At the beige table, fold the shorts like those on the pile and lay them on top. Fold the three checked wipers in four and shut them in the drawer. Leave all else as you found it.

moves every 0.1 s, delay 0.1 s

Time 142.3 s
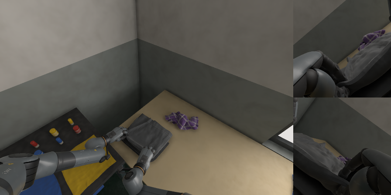C545 R499696333522587545538450578002t515541621i525559624m506560625r487555622e546619257 L462696363539584539441555440001t518458622i525440625m506442624r487447621e406601280 E505545

R499502497502494499500t504517493i499487495m500492497 L498503496504500496500t502479491m500508497
Rt503512496i499490497m500494498 L498501498t501489496i499513496m500505498r500498500
R499500499501499500500t503511496i499491497 L499500499t500503500i500503498m500500499r499493500
Rt502505498i500494498m500497498r500502500 Lt499508501i500499499m500498500r499493500
R499500499t501497501i500499500m500500499r500505500 Lt499508501r499494500
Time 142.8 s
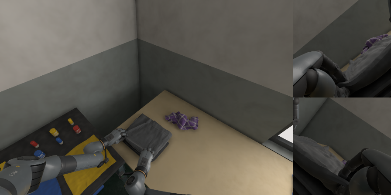C545 R498697332520585550531447578003t516540622i525559625m506559625r487554621e547619257 L461697362543579544444561444003t517461623i525441625m506441624r487443621e409603279 E505545

Rt501494502i500501500m500501500r499506500 Lt499507501
Rt500491501i500504500m500504500r499507500 Lt500505500i500497500m500497500r500497500
R500499500t500492501i500505500
Rt500495500i500503500 L500500499t500501500r500498500
R500500500t500499500
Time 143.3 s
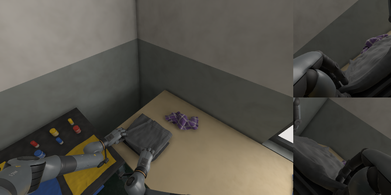C545 R498697332520585550532447579015t517530624i525562625m506562624r486562621e547619257 L461697362543579543444561444015t517470623i525438624m506438625r486438621e409603279 E505545

Rt500499500i500502500m500503500r500503500 Lt500502500i500497500m500497500r500497500
L499499500
hold
hold
Rt500497500i500503500m500503500r500503500 Lt500503500i500497500m500497500r500497500
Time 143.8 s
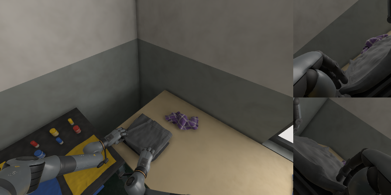C545 R498697332520585550532447578021t517528624i525565625m506566624r486566621e547619257 L461697361543579543444561444021t516472623i525434624m506434625r486434621e408603279 E505545

R499499499
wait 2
Rt500497500i500503500m500503500r500503500 Lt500503500i500497500m500497500r500497500
L500499499
R499500498499499500500 L499499498
R497499496498497500500 L496499496499500501500
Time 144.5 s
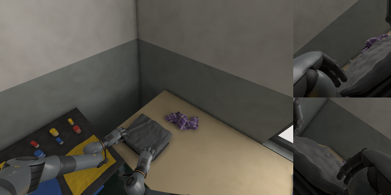C545 R498697331520585550532447578030t516524624i526570625m506571624r485571621e547619256 L461697361543579543444561444030t516476623i526430624m506429625r485429621e408603279 E505545

R496499494498495501500t500499500i500501500 L495499494t500501500r500499500
R494498491498494501500 L493498491499500501500
R492498489498494501500r500501500 L492498489498500502500
R491498488498494500500 L491498488498500502500t501501500
R492497488498494500500m500501500 L492497489498500501500i500499500m500499500
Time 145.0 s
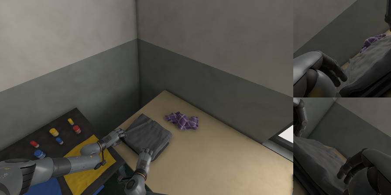C545 R495696328514587548525450583033t516522624i526572625m506571624r485572621e552620256 L458696357541581542443559443032t516477623i526429624m506429625r485428621e403601277 E505545

R494497490498494501500 L493496490498500501500
R496496493497495501500t500498500i500502500m500502500r500501500 L495495493498500503500t500502500i500498500m500498500r500498500
R497494495494496501500 L497494495496500504500
R498490497493497501500t500497500i500503500m500502500r500503500 L498490497495500505500t500503500i500498500m500498500r500497500
R499487498493497501500e516498504 L498487497494500506500i500498500
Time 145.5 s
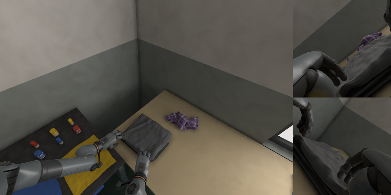C545 R491694323509590544517455588036t516521624i526573625m506573624r485573621e558620255 L455694353538585538441553440036t517479623i526427624m506427625r485427621e396597273 E505545

R498483498492497502500t501497500i500502500m500502500r500503500 L499483498494500506500t500503500i500497500m500497500r500498500
R499480498492497501500m500502500 L500480498494500506500m500498500
R500478498493497501500t500497500i500502500m500503500r500502500 L501478498494500506500t500503500i500498500m500497500r500498500
R501477499493497501500i500502500 L503476498494500505500r500498500
R501480499494498501500 L501479499496500504500i500499500
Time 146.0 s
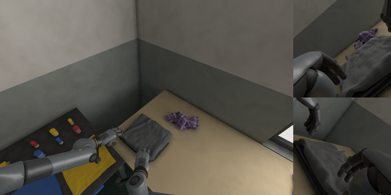C545 R491685321505595531513469594042t517518624i526576625m506576624r485577621e566618255 L454685351528592528435539435043t517483623i526424624m506424625r485424621e388593265 E505545

R500490499 L499489500498500503500
R500498500499500500500 L499497501
hold
hold
R500500500
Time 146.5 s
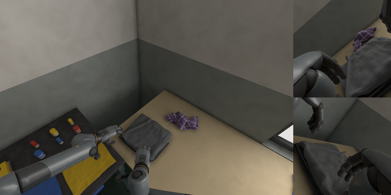C545 R491680321503597526511474596045t517516624i526577625m506578624r485577621e569618255 L454680351524594524434534433045t517484623i526423624m506422625r485422621e389597257 E505545

R502499500i500499500m500499500 L502499501
R516497507499501500500e513495503 L511496506499499501500
R533494514497503501500t500501500r500499500e526491503 L520492512497497502500
R543491518496503501500m500499500 L525490514496495503500
R545490519496503501500t500502500i500499500m500499500r500498500 L526489515496495504500
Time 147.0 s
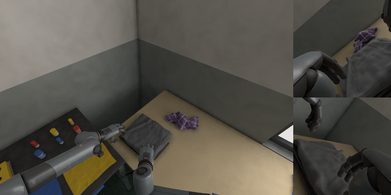C545 R498679324503597524513476596044t517516624i526576625m506577624r485577621e575616256 L459678353523595523435532431045t517484623i526423624m506422625r485422621e394603255 E505545

R543491519496503501500t500504500i500497500 L525489515496496504500
R542491518497503501500t500502500i500498500m500498500e528486501 L524489515496496503500t500499500
R542491518497503500500m500499500e527484502 L525490515496496503500m500501500
R543491519496503500500m500498500r500499500e525484501 L526489515496496503500
R543491518496503501500m500499500e523483500 L526488515496496503500
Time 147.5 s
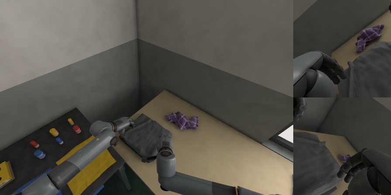C545 R521673333503599517519483597039t517519624i526574625m506575624r485575621e591609256 L471673361515598516439522424044t517484623i526423624m506422625r485422621e409613258 E505545

R543491518496504501500t500501500i500499500m500499500r500498500e522483500 L526489514496495503500r500501500
R543491518496504501500m500499500e521482500 L526489515497496503500i500501500
R542491518496503500500t500502500i500498500e520482501 L525490515496496504500
R542490518497503500500t500504499i500497499e519481501 L525489515496496504500
R542491518497503501500t500502500i500499500m500499500r500499500 L526489515496496503500
